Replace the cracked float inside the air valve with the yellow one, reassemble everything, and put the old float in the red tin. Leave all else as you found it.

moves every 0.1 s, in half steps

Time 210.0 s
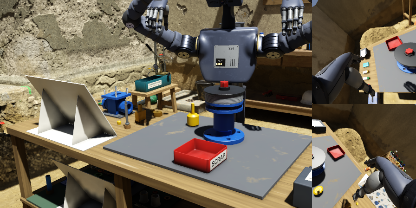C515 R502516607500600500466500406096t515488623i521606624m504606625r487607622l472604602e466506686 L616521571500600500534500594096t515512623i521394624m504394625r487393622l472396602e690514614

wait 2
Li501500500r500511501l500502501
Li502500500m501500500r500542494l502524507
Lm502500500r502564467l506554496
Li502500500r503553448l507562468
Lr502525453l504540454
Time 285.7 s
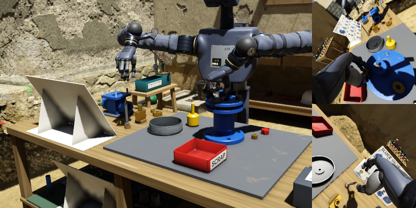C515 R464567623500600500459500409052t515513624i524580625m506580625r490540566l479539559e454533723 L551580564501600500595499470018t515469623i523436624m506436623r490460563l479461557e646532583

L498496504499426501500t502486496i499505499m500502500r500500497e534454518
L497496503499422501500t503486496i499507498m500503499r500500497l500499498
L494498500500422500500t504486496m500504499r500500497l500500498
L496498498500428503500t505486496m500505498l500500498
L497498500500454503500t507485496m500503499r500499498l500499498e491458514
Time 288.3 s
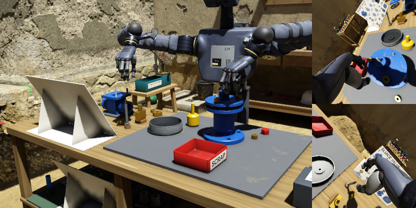C515 R464567624500600500459500409052t515513624i524580625m506580625r490540566l479539559e454533723 L564572561500600500600500507036t515479624i524428625m506427625r490460566l478461560e661524589

L431508519500580500500e406524466
L442516517499568501500e416524476
L468526510499538501500
L493530504500512500500
L504530499
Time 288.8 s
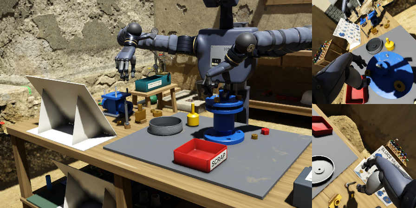C515 R463567624500600500459500409052t515513624i524580625m506580625r490540566l479539559e454533724 L551578565500600500592500460038t514480624i524427625m506426625r490460566l478461560e644529584

L504524499
L500512500
L499504501
hold
hold
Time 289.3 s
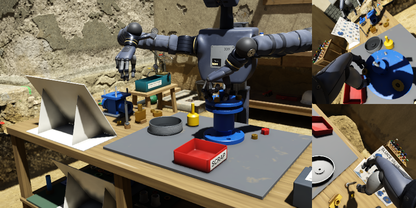C515 R464567624500600500459500409052t515513624i524580625m506580625r490540566l479539559e454533723 L552581565500600500592500461038t514480624i524427625m506426625r490460566l478461560e645531583

L503500503
L509500516
L518500529500500503500
L527498521
L531498502500500500500
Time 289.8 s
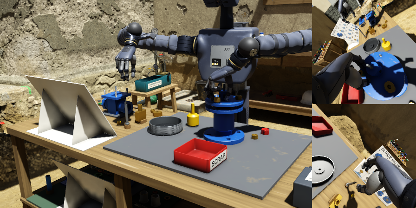C515 R464567624500600500459500409052t515513624i524580625m506580625r490540566l479539559e454533723 L555581569499600500592501461038t514480624i524427625m506426625r490460566l478461560e650531584

L516500475
L497502455e478498496
L486502440m499504500
L484502440m498510499
L475502463m499511499
